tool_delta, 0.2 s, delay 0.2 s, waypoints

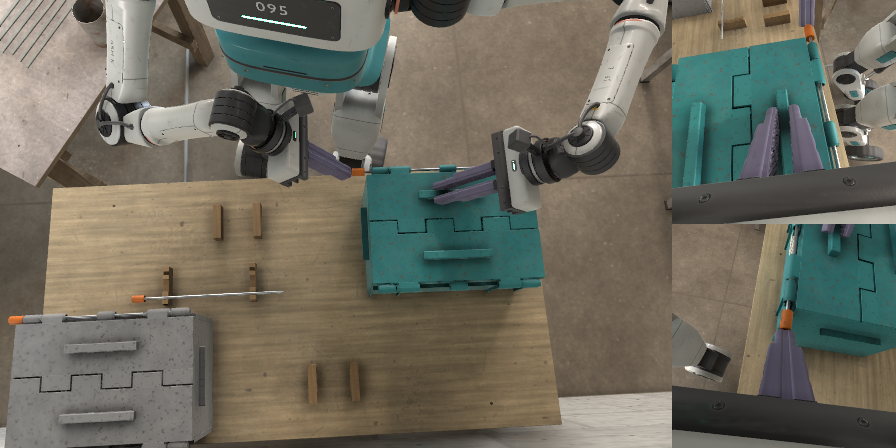R 15 927 327, 64 76 -8, 3 -13 -99, 0. L 192 903 280, -68 73 -3, -4 1 100, 13. Base. Camera 1074, 0 97 24, 100 0 0

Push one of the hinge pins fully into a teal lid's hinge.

R516500513500501500500 L498500504501500499487 B500500500
